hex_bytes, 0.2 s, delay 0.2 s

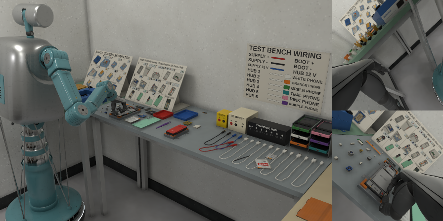R -278 718 1823, 0 100 0, 67 0 75, 7, tips 18 31 106, 18 63 107, 6 43 74. L -939 823 2010, 0 100 0, -67 0 -75, 96, tips 15 12 123, 21 -106 124, 4 -106 125. Base. Camera 1543, 0 36 93, 100 1 0

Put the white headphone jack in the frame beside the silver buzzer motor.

801801816800800800EE0800800800800800800800800800800800800800800800000800800800800800800800800800800800800
